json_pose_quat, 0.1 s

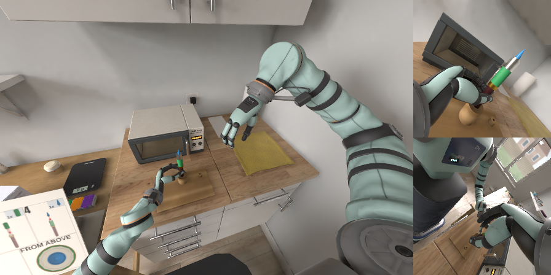R 348 -195 426, 0 0 -100, -21 98 0, 33, tips 13 16 104, 20 62 105, 5 62 105. L 447 -35 227, 26 -96 -10, -97 -26 -3, 10, tips 13 -26 106, 18 -49 103, 4 -48 101. Base. Camera 113 -27 674, 71 -24 -66, -30 -95 2
{"right": {"position": [0.348, -0.195, 0.426], "rotation": [0.000, -0.108, 0.994, -0.001], "gripper": 0.033, "thumb": [0.013, 0.016, 0.104], "index": [0.020, 0.062, 0.105], "middle": [0.005, 0.062, 0.105]}, "left": {"position": [0.447, -0.035, 0.227], "rotation": [0.399, 0.583, -0.460, 0.538], "gripper": 0.010, "thumb": [0.013, -0.026, 0.106], "index": [0.018, -0.049, 0.103], "middle": [0.004, -0.048, 0.101]}, "base": [0.000, 0.000, 0.000]}

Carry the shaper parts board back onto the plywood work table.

{"right": {"position": [0.349, -0.195, 0.426]}, "left": {"position": [0.447, -0.036, 0.227], "gripper": 0.000, "thumb": [0.013, -0.041, 0.101], "index": [0.018, -0.043, 0.101], "middle": [0.004, -0.042, 0.098]}}
